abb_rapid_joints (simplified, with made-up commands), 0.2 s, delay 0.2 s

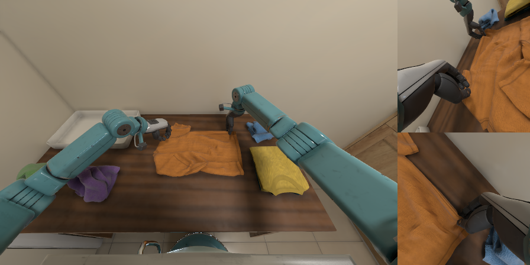R joints 71 9 -52 40 45 -83 23, 603 -162 837, -50 0 -87, 87 0 -50, 0, tips 17 44 122, 22 57 125, 4 53 124. L joints 43 40 -42 108 48 -62 6, 525 152 891, 11 -6 -99, -77 63 -12, 4, tips 16 -41 121, 21 -57 123, 4 -62 124. Torso joints 301. Base. Head 0 49. Camera 149 0 1354, 66 0 -75, 0 -100 0
T_ROB_R: MoveAbsJ [71.0,8.6,-51.5,40.2,44.9,-83.0,22.8], v10, fine, tool0;
T_ROB_R: g_MoveTo 0.0;
T_ROB_R: Set_thumb [17.0,44.2,122.0];
T_ROB_R: Set_index [22.4,57.2,125.3];
T_ROB_R: Set_middle [4.2,52.9,124.0];
T_ROB_L: MoveAbsJ [42.6,39.6,-41.5,108.1,47.6,-62.3,6.0], v10, fine, tool0;
T_ROB_L: g_MoveTo 4.2;
T_ROB_L: Set_thumb [16.1,-40.6,121.2];
T_ROB_L: Set_index [20.5,-57.2,123.2];
T_ROB_L: Set_middle [4.2,-62.3,123.9];
Set_torso [301.0];
Set_base [0.0,0.0,0.0];
Set_head [0.0,48.7];

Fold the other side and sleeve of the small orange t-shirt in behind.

T_ROB_R: MoveAbsJ [71.0,8.6,-51.5,40.1,44.9,-83.0,22.8], v10, fine, tool0;
T_ROB_R: Set_thumb [19.9,73.9,104.9];
T_ROB_R: Set_index [19.1,32.5,113.1];
T_ROB_R: Set_middle [4.8,43.1,118.7];
T_ROB_L: MoveAbsJ [45.1,43.0,-43.2,109.6,58.9,-68.0,-2.8], v100, fine, tool0;
T_ROB_L: g_MoveTo 20.4;
T_ROB_L: Set_thumb [15.3,-28.9,124.3];
T_ROB_L: Set_index [21.1,-64.3,125.4];
T_ROB_L: Set_middle [4.1,-64.6,125.6];
Set_base [-0.1,0.0,0.0];
Set_head [0.1,48.7];
